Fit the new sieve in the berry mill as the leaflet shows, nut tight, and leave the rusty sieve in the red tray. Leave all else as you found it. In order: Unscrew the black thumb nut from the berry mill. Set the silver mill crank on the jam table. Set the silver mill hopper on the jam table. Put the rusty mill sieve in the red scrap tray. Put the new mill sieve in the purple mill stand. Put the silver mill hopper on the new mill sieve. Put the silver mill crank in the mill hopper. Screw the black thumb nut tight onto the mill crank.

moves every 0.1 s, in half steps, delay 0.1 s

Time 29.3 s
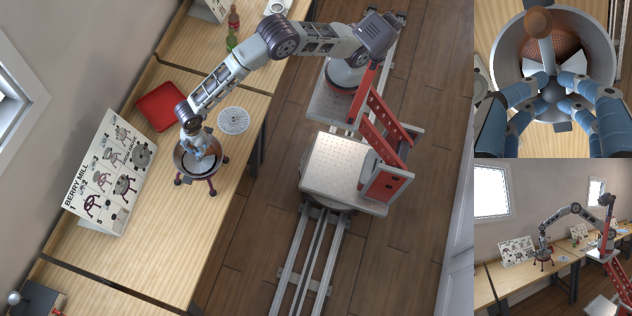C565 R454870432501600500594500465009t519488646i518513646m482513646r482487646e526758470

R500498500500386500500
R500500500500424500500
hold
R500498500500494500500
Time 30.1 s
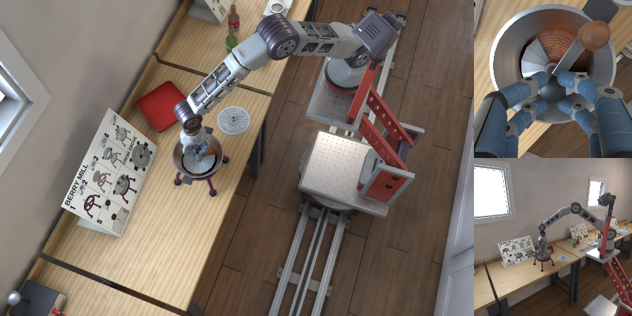C565 R454870432501600500596499528009t519488646i518513646m482513646r482487646e526758471

R500500500500510500500i500501500m500501500r500499500
R500500500500510498500
R500500500500514500500t500500499i500501500m500500499r500499500
R500500500500520500500t500499500i500501500m500501500r500499500
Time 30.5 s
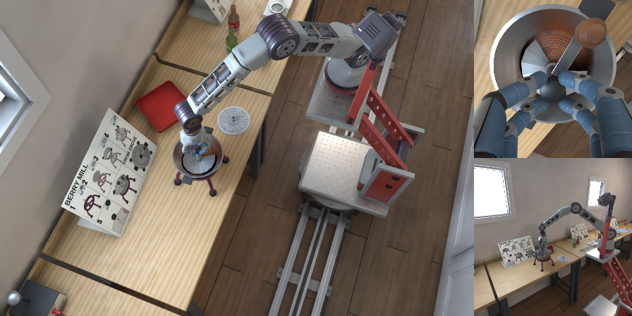C565 R454870432501600500598499522013t519486646i518515646m482515646r482486647e526758471

R500500500500536500500t500495500i500505500m500505500r500494500
R500500500500554500500t499493500i500507500m500506500r500493500
R500500500500582500500i500508500m500506500r500493500
R500500500500604500500t500498500i500503500m500502500r500498500
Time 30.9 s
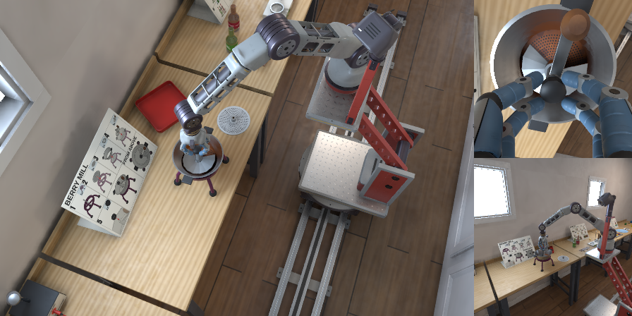C565 R454870432500600500600500493023t518480646i518520646m482519646r482480647e526758471

R500500500500618500500
R500500500500622500500i500498500
R500500500498622500500
R500502500498622500500
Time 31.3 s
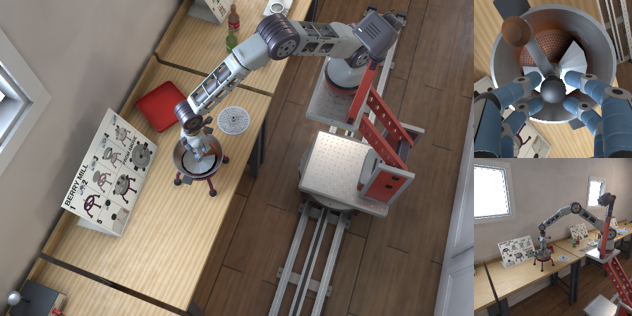C565 R454870432500600501564500423026t519480646i518521646m482521646r482479647e526758470

R500500500500622500500
R500500500500620500500
R500500500500620500500
R500500500498622500500
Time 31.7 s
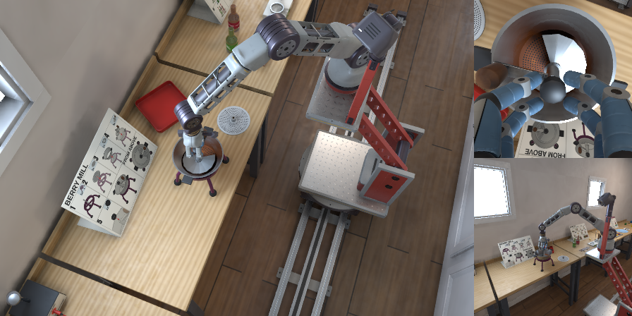C565 R454870432500600500486500401025t519480646i518520646m482521646r482479647e526758470

R500502500498622500500
R500500500500622500500
R500500500500622500500
R500500500500622500500
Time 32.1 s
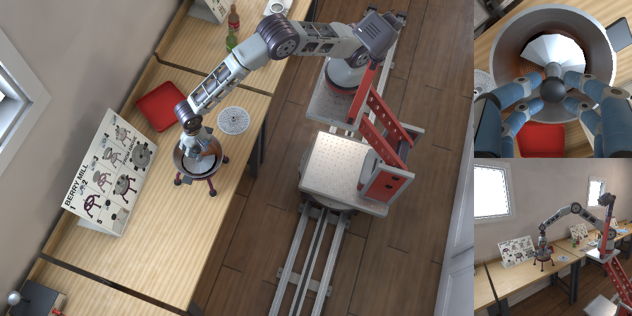C565 R454870432500600501417501445025t519480646i518520646m482521646r482479647e526758470

R500500500498620500500
R500500500500620500500
R500500500500622500500
R500500500500622500500
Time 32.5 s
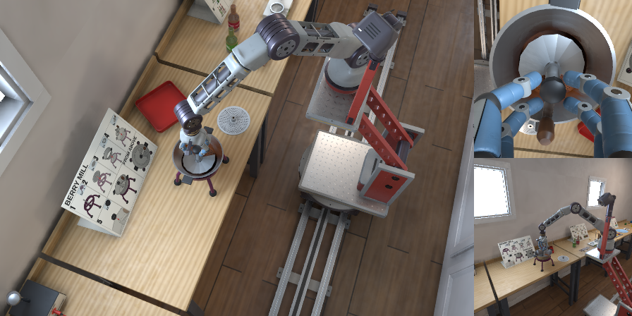C565 R454870432500600501403500525025t519480646i518520646m482521646r482479647e526758470

R500500500498622500500
R500500500500620500500
R500500500500620500500
R500502498500622500500
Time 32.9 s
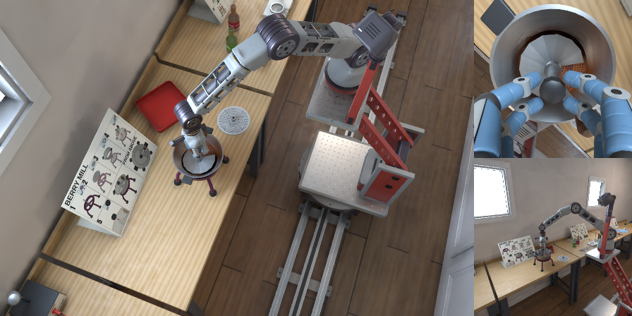C565 R454870432501600500454500589025t519480646i518520646m482521646r482479647e526758471

R500500500500622500500
R500500500500614500500
R500500500500574500500
R502500500500532500500
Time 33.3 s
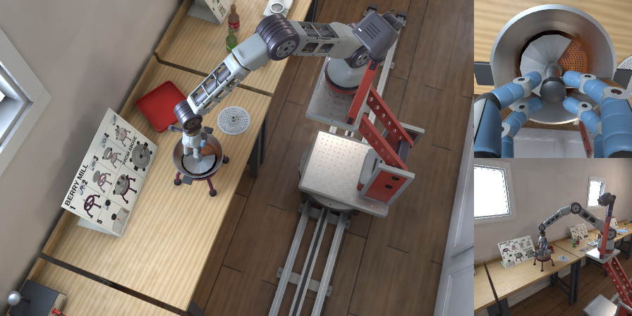C565 R454870432501600500531500595025t519480646i518520646m482521646r482479647e526759470

hold
R500500500
hold
R500500500500498500500t500502500i500497500m500497500r500504500
R500500500500494500500t500504500i500496500m500496500r500505500
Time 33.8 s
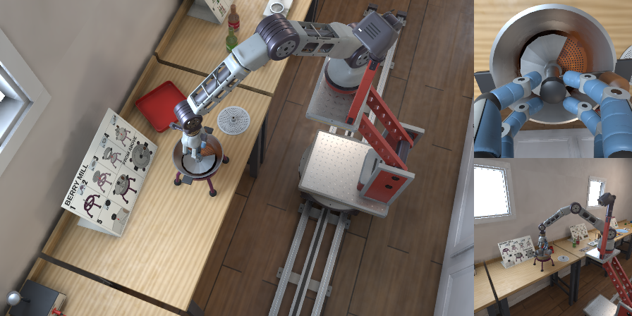C565 R454870432501600500537499593025t519480646i518520646m482520646r482479647e526759470

R500500500500490500500i500496500m500496500r500505500
R500500500500490500500t500504500i500496500m500496500r500505500
R500500500500488500500t500504500i500496500m500496500r500505500
R500500500500484500500i500496500m500496500r500505499
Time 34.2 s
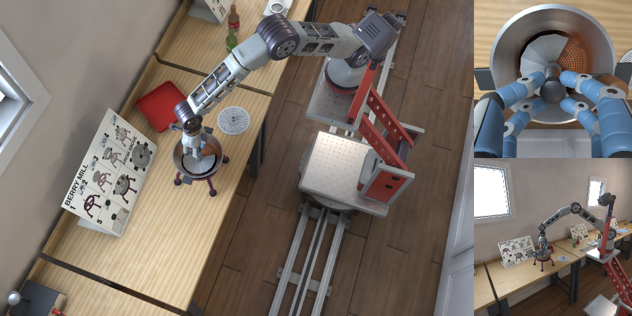C565 R454870432501600500531499595016t519484646i518516646m482516646r482485647e526758470

R500500500500472500500t500499500i500499500m500499500r500502499
R500500500500456500500t500502499i500494498m500495498r500507497
R500500500500434500500t500506497i500489495m500491496r500511495
R500500500500412500500t500507497i500488495m500490496r500512495
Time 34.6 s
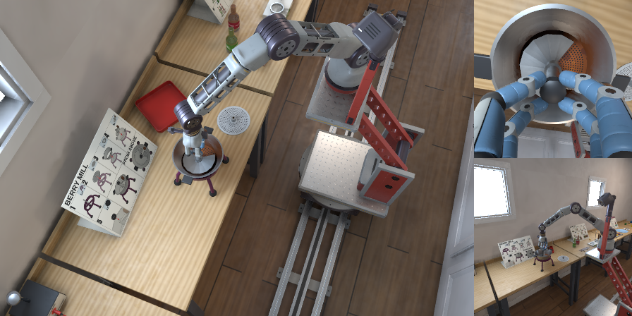C565 R454870432501600500508500600014t519485646i518515647m482514646r482486646e526758470

R500500500500396500500t500505499i500491497m500493498r500509497
R500498500500388500500t499504499i500491497m500493497r500510497
R500498500500388500500t499505498i500490496m500491496r500511496
R500500500500388500500t499506497i500488495m500490496r500512495
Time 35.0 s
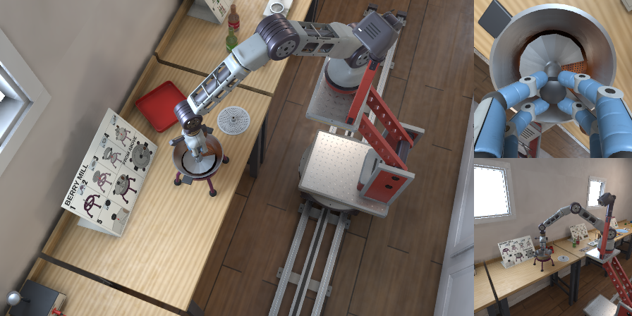C565 R454870432501600500441500581011t519487646i518514646m482513646r482487646e526758470

R500500500500388500500m500489496r500512495
R500498500500388500500
R500498500500388500500t500506498
R500498500500388500500
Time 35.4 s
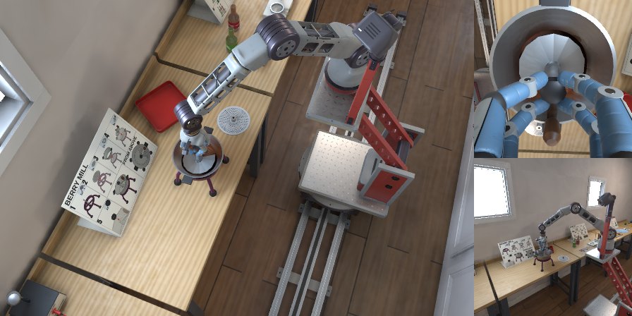C565 R454870432501600500401500517011t519487645i518513646m482513646r482488646e526758470

R500498500500388500500
R500498500500388500500
R500498500500388500500
R500498500500386500500
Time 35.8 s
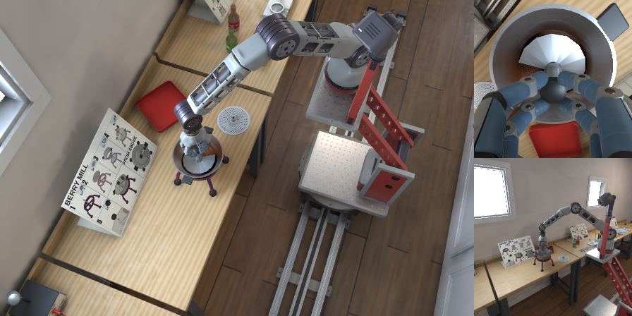C565 R454870432500600500418501443010t519487646i518513646m482513646r482487646e526758470

R500498500500386500500
R500498500500388500500
R500498500500388500500
R500498500500388500500
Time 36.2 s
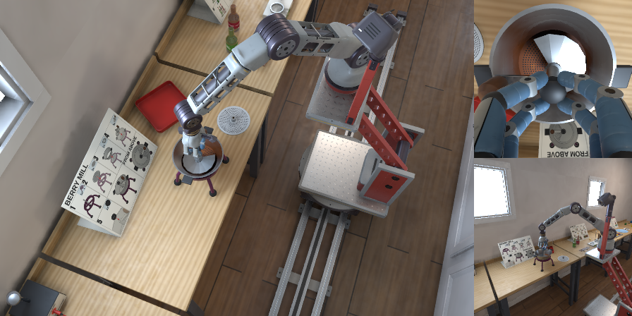C565 R454870432501600500481500402010t519487646i518513646m482513646r482487646e526758471

R500498500502388500500
R502498500502388502500
R502498500500388500500
R500498500500388500500
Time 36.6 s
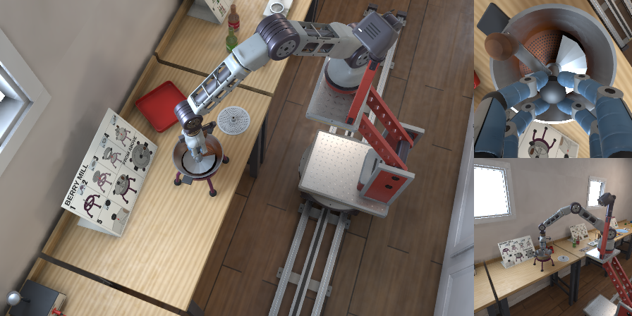C565 R454870432500600500555500417010t519487646i518513646m482513646r482487646e526758470

R500500500500388500500
R500498500500388500500
R500498500500388500500
R500498500502388500500
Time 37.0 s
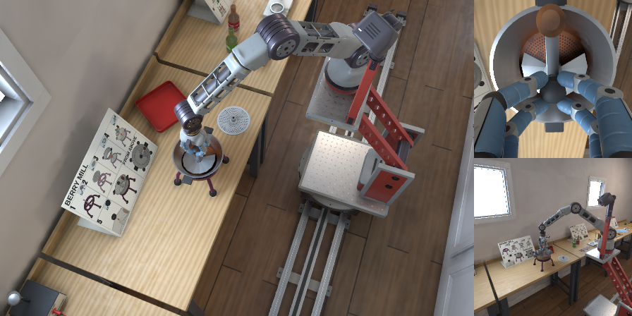C565 R454870432501600500598500479010t519487646i518513646m482512646r482487646e526758471

R500498500502410500500
R500500500500452500500
hold
hold
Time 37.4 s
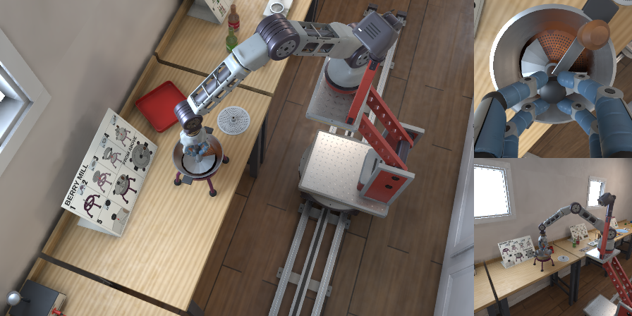C565 R454870432500600500596500528010t519487646i518513646m482512646r482487646e526758470

R500498500500500500500
hold
Rt499505498i500491497m500492497r500509497
R500498500500504500500t500502499i500497499m500497499r500503499
R500498500500508500500t500499500i500501500m500501500r500499500
R500500500500510500500
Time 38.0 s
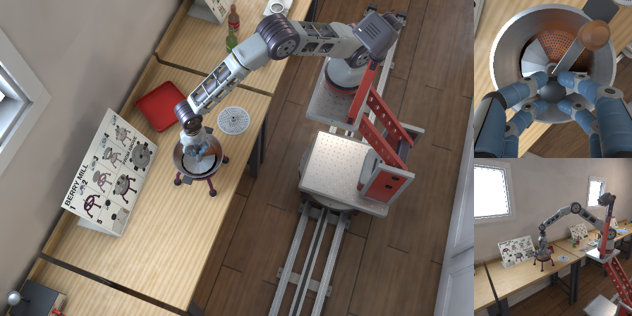C565 R454870432500600500596500528011t519487646i518514646m482513646r482487646e526758471

R500500500500510500500t500499500i500501500r500499500
R500500500500514500500m500501500
R500500500500520500500t500497500i500503500m500503500r500497500
R500500500500536500500t500496500i500504500m500504500r500495500
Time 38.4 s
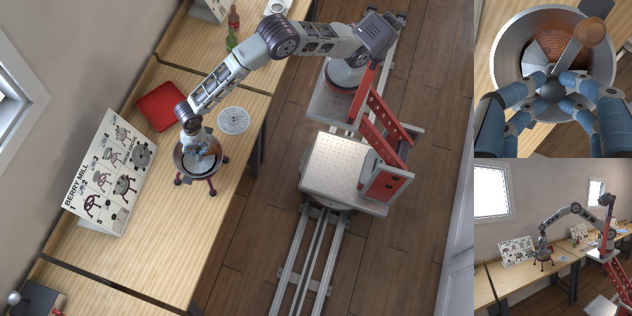C565 R454870432500600500598500520015t519485646i518515646m482515646r482486646e526758471

R500500500500554500500i500505499m500504499r500495499
R500500500500582500500i500502500m500503500r500496500
R500500500500604500500i500501500
R500500500500618500500t499499501
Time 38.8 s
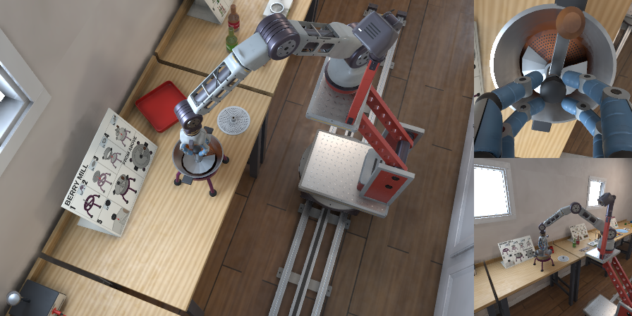C565 R454870432500600500599500484023t519481646i518520646m482519646r482481646e526758470

R500500500500622500500i500501500
R500500500500622500500m500501500
R500500500498620500500i500501501
R500500500498620500500
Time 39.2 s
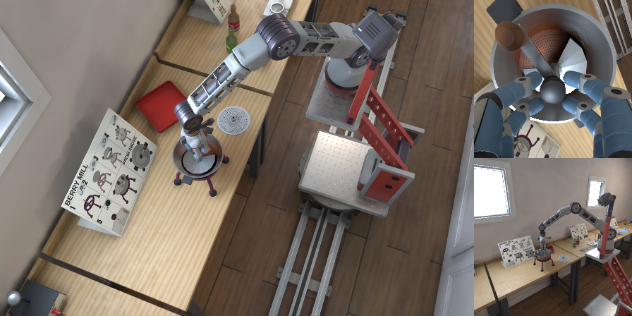C565 R454870432500600501555501417024t518480647i518520646m482520646r482480646e526758470

R500500500498622500500
R500500500500622500500
R500500500500622500500
R500500500500622500500
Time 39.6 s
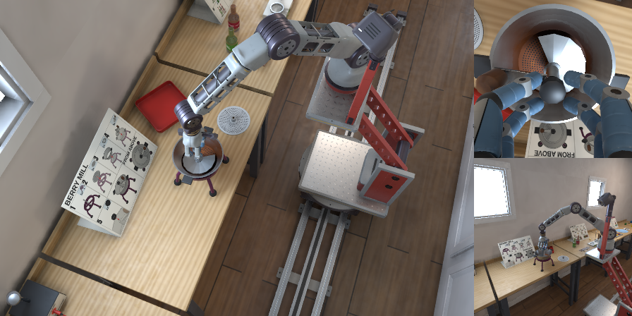C565 R454870432500600500475500403025t518480647i518521647m482520646r482480646e526758470

R500500500498622500500
R500500500498620500500
R500500500500620500500
R500500500500622500500
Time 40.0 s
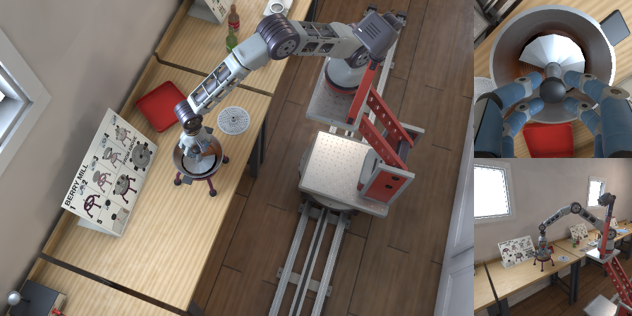C565 R454870432500600500411500454025t518480647i518521647m482520646r482480646e526758471

R500500500500622500500
R500500502498622500500
R500500500500620500500
R500500500500622500500
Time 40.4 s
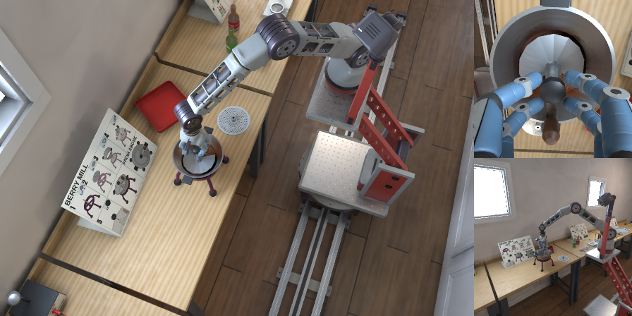C565 R454870432500600500406500535025t518480647i518521647m482520646r482480646e526758470

R500500498500622500500
R500500500500622500500
R500500500500620500500
R500500500500620500500
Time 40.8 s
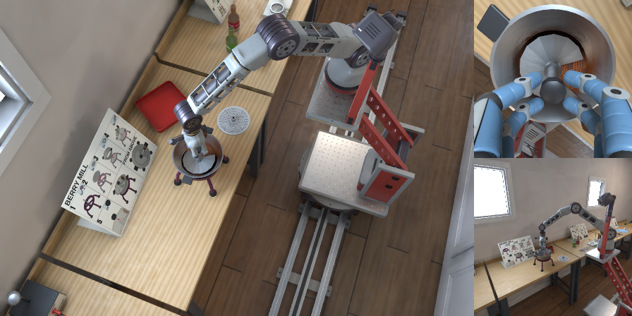C565 R454870432500600501463500593025t518480647i518521647m482520646r482480646e526758470

R500500500500614502500
R500500500500576500500
R502500500500532500500
hold
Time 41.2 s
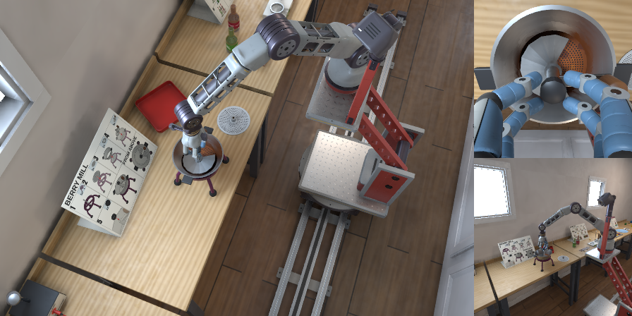C565 R454870432500600501534499594025t518480647i518521647m482520646r482480646e526758470

hold
hold
R500500500500496500500t500504499i500496499m500497500r500503500
R500500500500492500500t500506499i500494499m500496500r500504500
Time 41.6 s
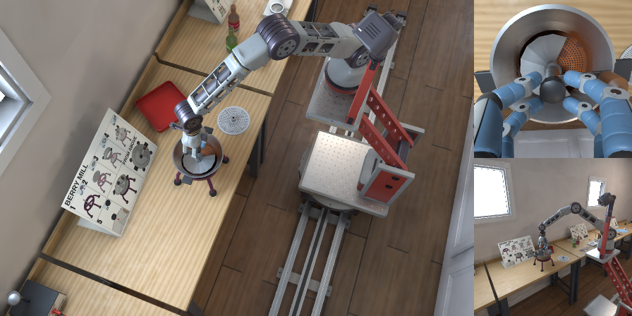C565 R454870432500600501537499593025t518480647i518521647m482520646r482480646e526758470

R500500500500490500500t500505500i500494500r500505500
R500500500500488500500t500504500i500496500m500496500r500505500
R500500500500486500500t500499500i500496500m500496500r500505500
R500500500500480500500t500498500i500500499m500496500r500505500
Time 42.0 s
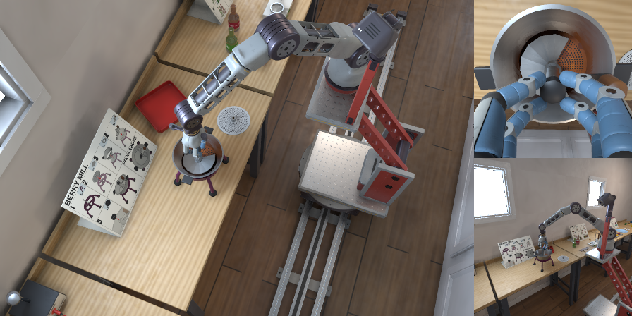C565 R454870432500600501530499596015t518485647i518516647m482516646r482485647e526758470

R500500500500466500500t500501500i500499500m500501500r500501500
R500500500500446500500t500506499i500494498m500497499r500505498
R500500500500422500500t500509497i500489496m500492496r500510495
R500500500500402500500t500507497m500491496
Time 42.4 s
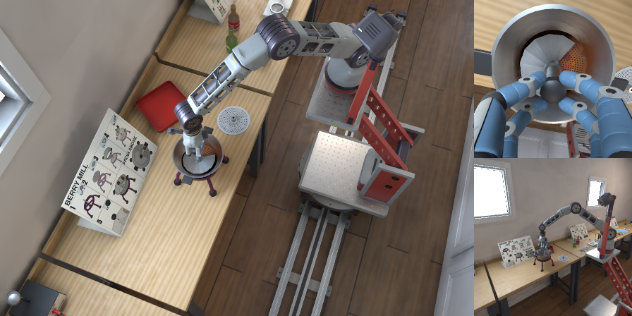C565 R454870432500600500502500600014t518486647i518515647m482514646r482486647e526758470

R500500500500390500500m500492497
R500498500500388500500i500489496m500492497
R500498500500388500500t500507498i500488496m500491497r500510497
R500498500500388500500t500508497i500487495m500490496r500511496
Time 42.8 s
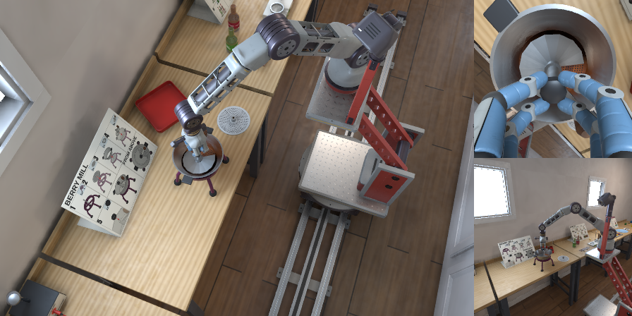C565 R454870432500600500434500575012t519487646i518514646m482513645r482487646e526758470

R500498500500388500500i500487495m500489496
R500498500500388500500r500512495
R500498500502388500500m500490496
R500498500502388500500
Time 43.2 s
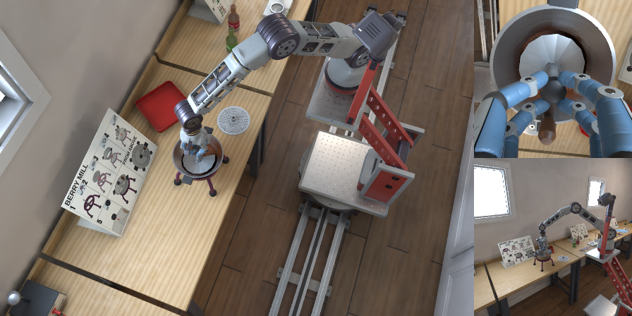C565 R454870433500600500400500507011t519487646i518514646m482512645r482488646e526758471

R500498498500386500500
R500498498500386500500
R500498498500388500500
R500498498502388500500
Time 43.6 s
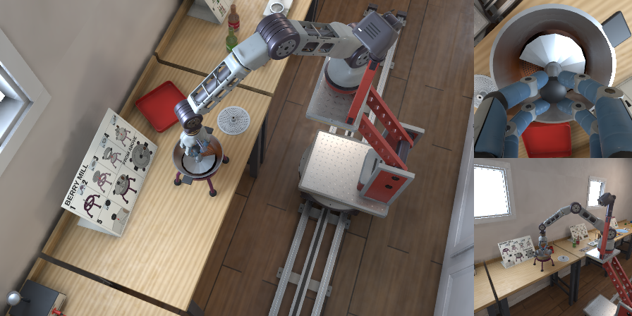C565 R454870432500600500424500435011t519487646i518514646m482512645r482488646e526758471

R500498500500388500500
R500496500500388500500
R502496500500388500500
R502498498502388500500
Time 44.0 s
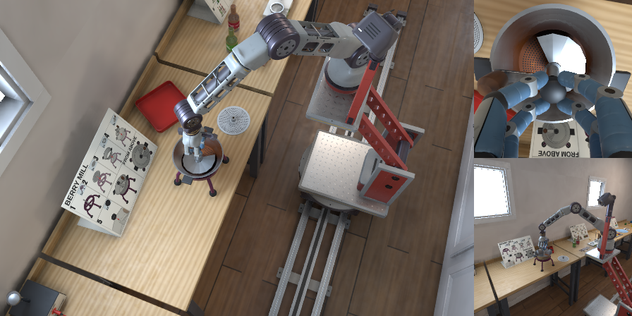C565 R454870432500600500491500400011t519487646i518514646m482512645r482488646e526758471

R502496498502388500500
R502496500502388500500
R502496500500388500500
R502496500500388500500
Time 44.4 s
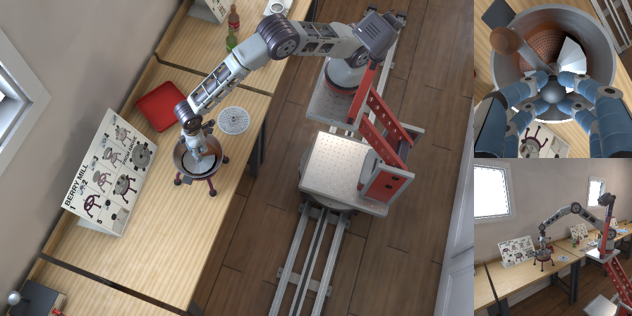C565 R454870432500600501563500422011t519487646i518514646m482512645r482488646e526758470

R500500500500388500500
R500500500500388500500
R500500500502388500500
R500500500502394500500
